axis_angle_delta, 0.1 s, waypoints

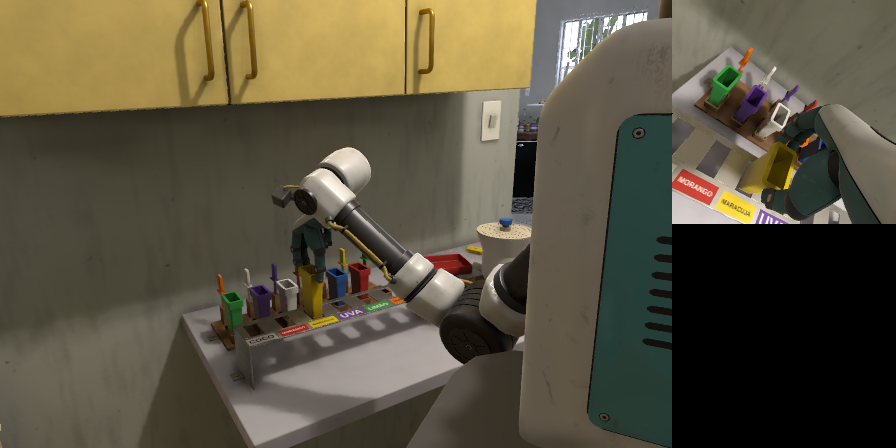R 524 -368 174, 0 1 -100, 87 -50 -1, 47, tips 15 14 124, 23 76 125, 7 76 125, -10 42 56, -22 42 51. Base. Camera 31 338 517, 50 -82 -28, -86 -52 -3

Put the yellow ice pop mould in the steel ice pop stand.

position: 0.0 0.1 -5.2; rotation: -0.95 -0.20 0.26 0.6; gripper: 3.3; thumb: 0.3 3.8 -1.1; index: -0.2 -2.0 -0.5; middle: -0.1 -2.1 -0.7; ring: 0.0 -0.1 0.1; little: 0.1 -0.2 0.1
base: 0.0 0.0 0.0
